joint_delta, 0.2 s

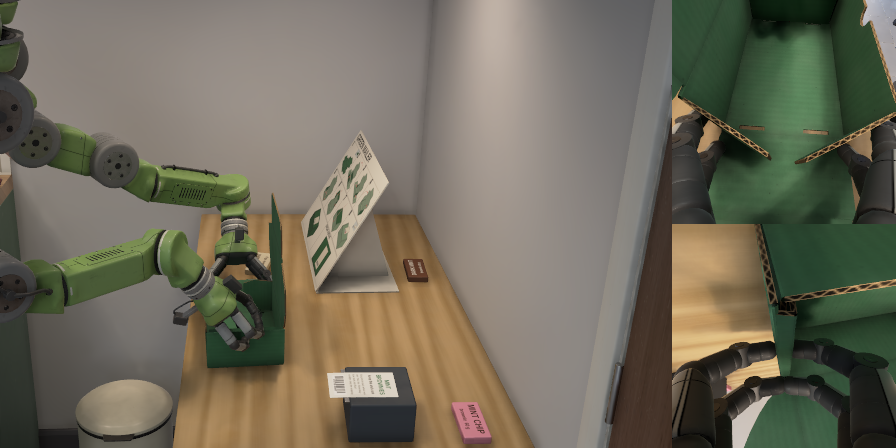R joints -28 -42 66 65 -4 -62 -26, 505 -51 66, 66 3 -75, 15 97 18, 7, tips 18 -13 130, 18 10 130, -18 6 128, -18 -6 129. L joints 17 18 35 20 78 -116 10, 523 169 27, -10 -70 -71, -99 12 1, 126, tips 18 86 141, 18 -79 144, -18 -69 146, -18 64 145. Torso joints 772. Base. Camera 162 -1429 861, 31 87 -37, 95 -32 4

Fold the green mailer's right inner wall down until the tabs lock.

R506516489478512504492493t500508496i500487493m500490495r500508495 L500500490503498508485500t500496502i500504502m500499501r500494504 T499 B500500500
